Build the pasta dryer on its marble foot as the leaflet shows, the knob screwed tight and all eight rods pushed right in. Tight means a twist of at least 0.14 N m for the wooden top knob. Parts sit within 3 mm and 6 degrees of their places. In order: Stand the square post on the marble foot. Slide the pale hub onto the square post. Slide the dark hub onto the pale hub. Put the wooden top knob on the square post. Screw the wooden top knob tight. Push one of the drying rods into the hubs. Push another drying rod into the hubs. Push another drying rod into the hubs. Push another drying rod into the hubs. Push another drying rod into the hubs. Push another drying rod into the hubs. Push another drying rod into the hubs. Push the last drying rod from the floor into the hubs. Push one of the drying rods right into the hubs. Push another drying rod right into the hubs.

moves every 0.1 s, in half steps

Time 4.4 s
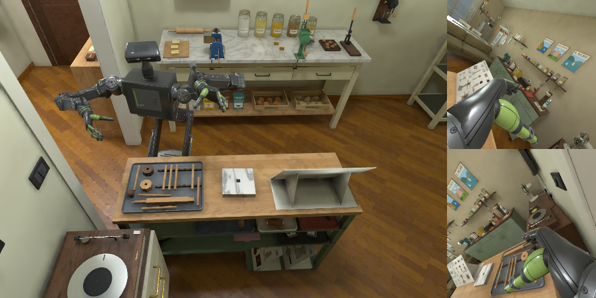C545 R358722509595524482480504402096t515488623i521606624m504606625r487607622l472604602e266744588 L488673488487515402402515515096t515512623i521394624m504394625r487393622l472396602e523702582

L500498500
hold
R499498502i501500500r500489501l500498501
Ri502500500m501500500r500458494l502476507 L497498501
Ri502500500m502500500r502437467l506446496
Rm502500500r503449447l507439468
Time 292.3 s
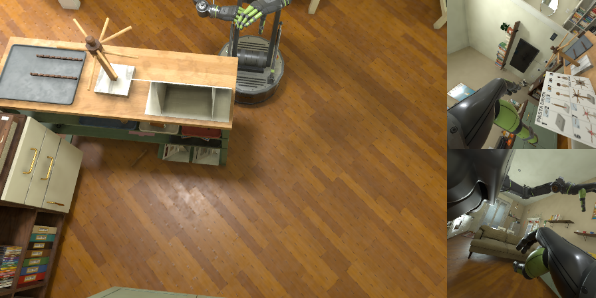C572 R538813525582557496552423463024t515527625i524567626m507566625r490540566l479539560e451791600 L534740448459577451581555520096t515512623i521394624m504394625r487393622l472396602e645713490

B503567486
B503565486
B502563486
B502561487
B502559487
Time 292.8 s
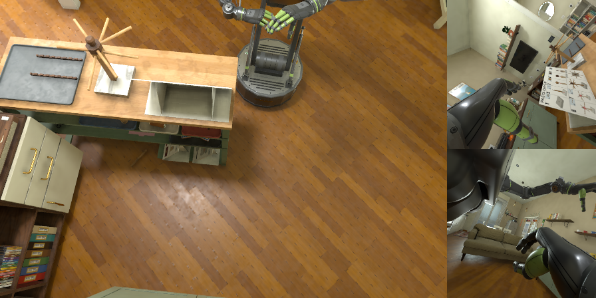C572 R570813520582557492550423461024t515527625i524567626m507566625r490540566l479539560e488791599 L562740443457577453582555516096t515512623i521394624m504394625r487393622l472396602e676713479

B503557488
B502554489
B502551489
B502548489
B502545490
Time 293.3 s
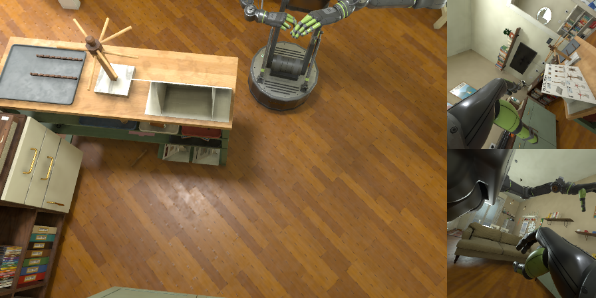C572 R596813515581557488549423459024t515527625i524567626m507566625r490540566l479539560e518791597 L585740438455577455582556512096t515512623i521394624m504394625r487393622l472396602e701713469

B502541491
B501538492
B501534493
B501530494
B501526494
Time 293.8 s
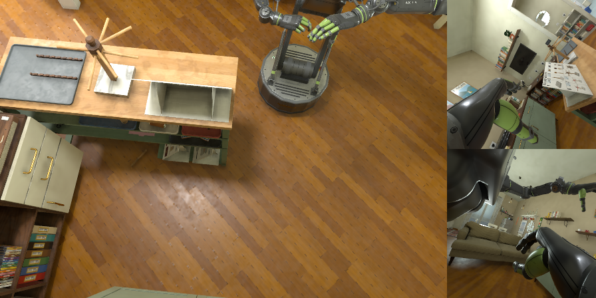C572 R613813511581557486547423457024t515527625i524567626m507566625r490540566l479539560e539791595 L600740434453577456583556510096t515512623i521394624m504394625r487393622l472396602e717713461

B501522495
B501518496
B500513497
B500509498
B500505499
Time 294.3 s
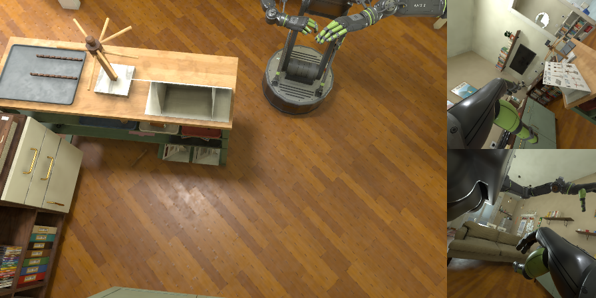C572 R620813509580557485547423457024t515527625i524567626m507566625r490540566l479539560e548791594 L606740433453577457583556509096t515512623i521394624m504394625r487393622l472396602e725713457

hold
hold
hold
L504500501
L512508496499498497500
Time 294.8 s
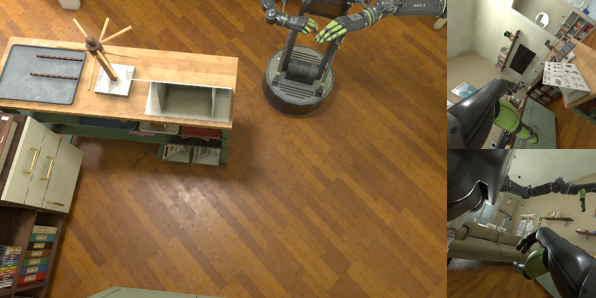C572 R620813509581557485547423457024t515527625i524567626m507566625r490540566l479539560e548791594 L606740433453577457583555509096t515512623i521394624m504394625r487393622l472396602e725713457

L522520487498494493500
L531532479498492489500
L542542472496490486500
L554554466496486482500
L568566463495482477500
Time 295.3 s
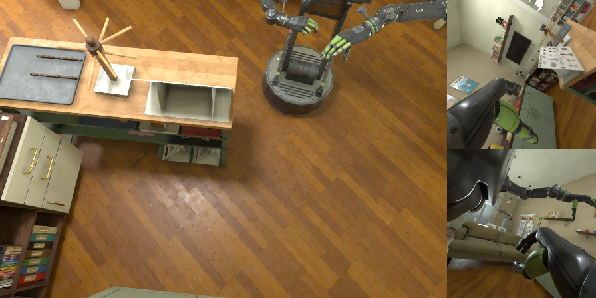C572 R620813509581557485547423457024t515527625i524567626m507566625r490540566l479539560e548791594 L617753424469581450589544516096t515512623i521394624m504394625r487393622l472396602e729714458

L581576463494482475500
L596586462496480471500
L610592465498478465500
L625596470499478461500
L638602481500478460500
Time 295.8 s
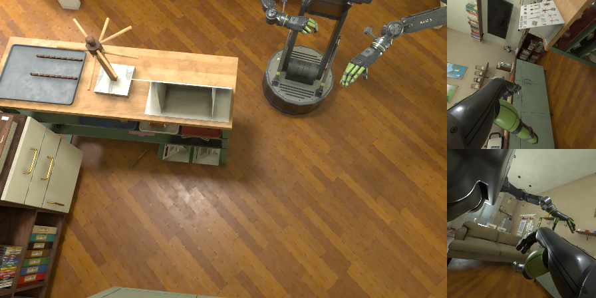C572 R620813509581557485547423457024t515527625i524567626m507566625r490540566l479539560e548791594 L649778414506583444593515533096t515512623i521394624m504394625r487393622l472396602e739717461

L649604493501478456500
L661604508504478453500
L670604524509478452500
L674602543510478453500
L678596561513480452500
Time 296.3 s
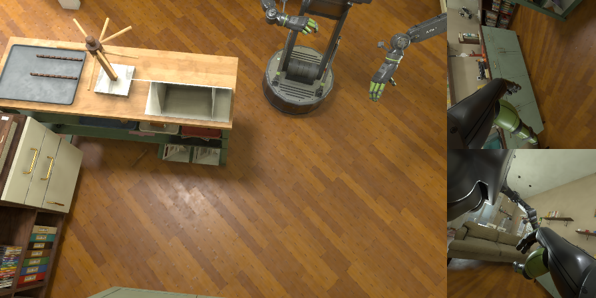C572 R620813509581557485547423457024t515527625i524567626m507566625r490540566l479539560e548791594 L697807420551573455582473550096t515512623i521394624m504394625r487393622l472396602e753723469

L676586579514480454500
L667574591513476462500
L644562590508474477500e563538569
L609548570498472495500e560540576
L572536547485472512500e553546583
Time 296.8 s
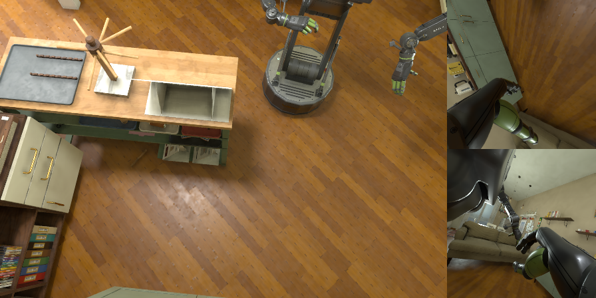C572 R621813509580557485547423457024t515527625i524567626m507566625r490540566l479539560e548791594 L736824442573563473562456565096t515512623i521394624m504394625r487393622l472396602e771734487

L546526525477472524500e546552586
L528520510472470530500e538556590
L518516504469472534500e527560590
L511516504466474535500e520568594
L506516506466474537500e510568593
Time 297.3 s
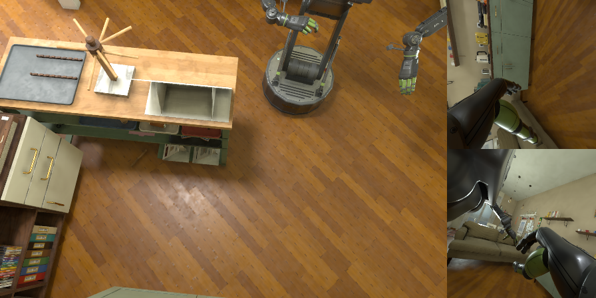C572 R621812509580557485547423457024t515527625i524567626m507566625r490540566l479539560e548791594 L742831444558576471549496587096t515512623i521394624m504394625r487393622l472396602e781750512

L509520510467472533500
L519528513468468529500e488578587
L528536516468464525500e477580583
L534548525467462520500e469578576
L535556532469462515500e461576567
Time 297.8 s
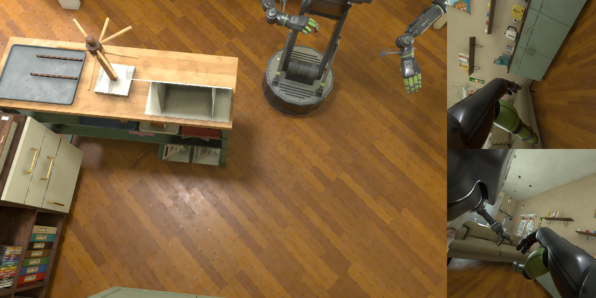C572 R621812509580557485547423457024t515527625i524567626m507566625r490540566l479539560e548791594 L749841449549580465515532593096t515512623i521394624m504394625r487393622l472396602e777771535

L531562539471462511500e456572559
L519560543471468509500e452566546
L504558544470474506500e450562539
L489554543470478506500e448558533
L473546541472484507500e448552526
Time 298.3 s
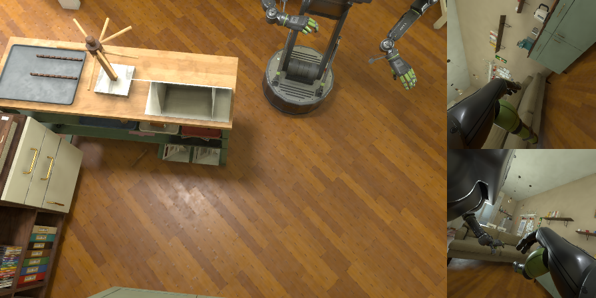C572 R620812509580557485547423457024t515527625i524567626m507566625r490540566l479539560e548791594 L751857461553573457487557581096t515512623i521394624m504394625r487393622l472396602e764789548

L459540537474492508500e450546522
L448534533474496508500e451544519
L441526530473500510500e452540515
L437520527475504510500
L435516521479506512500
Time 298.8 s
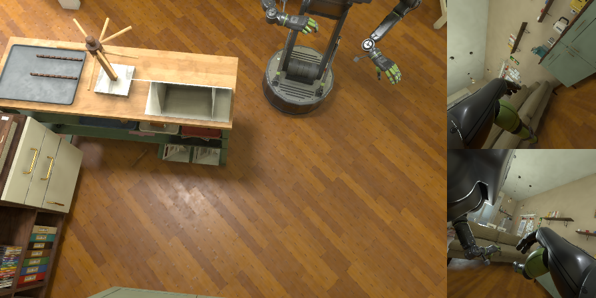C572 R620812509581557485547423457024t515527625i524567626m507566625r490540566l479539560e548791594 L735864469546565440480574564096t515512623i521394624m504394625r487393622l472396602e750800553

L436512518481506510500
L440508513482508509500
L447504513484508509500
L456502510487508508500
L463500508491506507500
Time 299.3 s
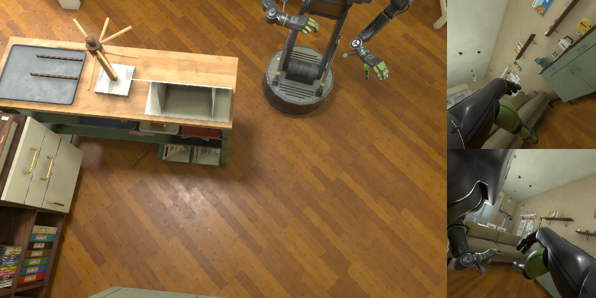C572 R620812509581557485547423457024t515527625i524567626m507566625r490540566l479539560e548791594 L721866473537559428477581554096t515512623i521394624m504394625r487393622l472396602e742806554

L473500503494504506500
L485500501
hold
hold
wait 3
L499500496
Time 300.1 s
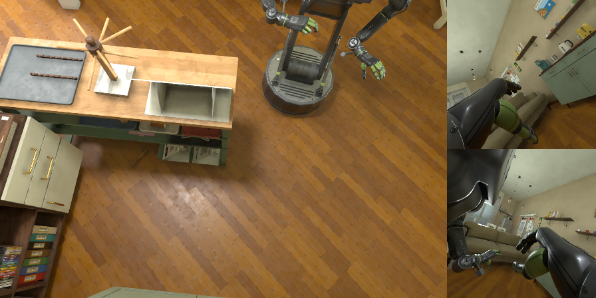C572 R620812509581557485547423457024t515527625i524567626m507566625r490540566l479539560e548791594 L717865474534558426476582552096t515512623i521394624m504394625r487393622l472396602e740807554

hold
hold
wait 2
Li501500500r500507501l500501501
Li502500500m501500500r500533498l502518507
Lm502500500r502561474l505549500
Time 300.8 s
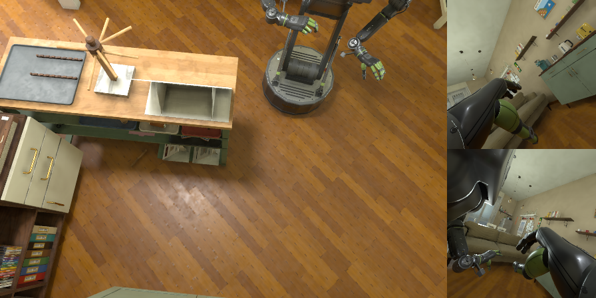C572 R620812509581557485547423457024t515527625i524567626m507566625r490540566l479539560e548791594 L717866473534558426476582552096t515512623i522395624m505394625r487416622l473407607e740807554

Li502500500r502555453l507562474
Lr504530452l505543454
Lr502507473
Lr500501492l501500480
Lr500500495
